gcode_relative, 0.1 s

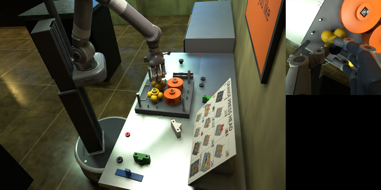R 469 -174 137, -1 1 -100, 14 -99 -1, 23, tips 0 -21 175, 30 8 173, 0 25 179, -30 8 174. Base. Camera 294 -1213 863, 5 77 -63, 97 -18 -14

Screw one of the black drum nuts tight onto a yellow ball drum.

G91 G1 X0.0 Y0.0 Z0.0 A0.1 B0.1 C-10.4 S8.5
